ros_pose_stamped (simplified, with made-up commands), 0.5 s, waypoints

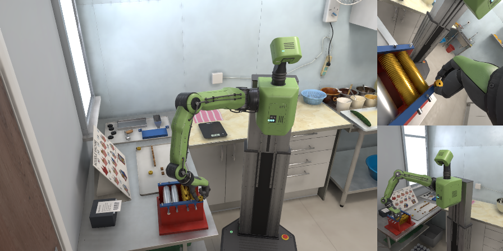R 410 -334 1000, 8 10 -99, -66 75 2, 16, tips 16 32 124, 24 63 126, 7 63 125, -10 40 59. Base. Camera 1461 -191 1973, -86 -15 -49, -15 99 -3
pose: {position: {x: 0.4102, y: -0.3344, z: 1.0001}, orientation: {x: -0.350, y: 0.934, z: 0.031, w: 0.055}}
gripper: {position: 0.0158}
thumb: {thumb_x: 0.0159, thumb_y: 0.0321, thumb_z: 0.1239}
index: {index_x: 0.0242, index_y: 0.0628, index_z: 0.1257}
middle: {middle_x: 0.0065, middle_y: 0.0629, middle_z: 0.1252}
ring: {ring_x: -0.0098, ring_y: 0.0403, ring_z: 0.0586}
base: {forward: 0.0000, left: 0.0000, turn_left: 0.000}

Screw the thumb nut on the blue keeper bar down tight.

pose: {position: {x: 0.4103, y: -0.3347, z: 0.9999}, orientation: {x: -0.241, y: 0.970, z: -0.004, w: 0.041}}
gripper: {position: 0.0004}
thumb: {thumb_x: 0.0183, thumb_y: 0.0612, thumb_z: 0.1111}
index: {index_x: 0.0209, index_y: 0.0443, index_z: 0.1187}
middle: {middle_x: 0.0057, middle_y: 0.0473, middle_z: 0.1181}
ring: {ring_x: -0.0098, ring_y: 0.0413, ring_z: 0.0568}
base: {forward: -0.0001, left: 0.0000, turn_left: -0.001}
